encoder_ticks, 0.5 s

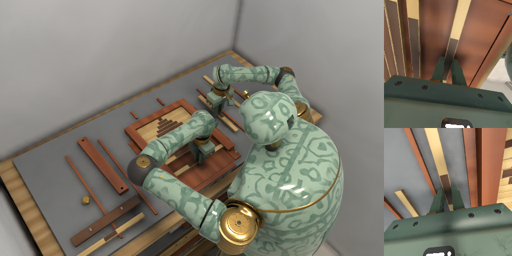R joints 70 65 -49 124 131 -132 -57, 438 -311 48, 0 0 -100, 36 93 0, 17. L joints 109 3 -95 108 125 -102 25, 380 -53 43, -1 0 -100, -94 35 1, 17. Torso joints 201. Base. Camera 41 663 1137, 31 -58 -76, -85 -52 5
2840,2791,1493,3462,3543,543,1395,17,3288,2087,969,3277,3467,891,2337,17,201,0,0,2048

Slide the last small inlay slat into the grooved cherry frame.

3024,2777,1380,3500,3666,517,1702,12,3270,2062,982,3149,3470,864,2249,32,201,0,0,2048
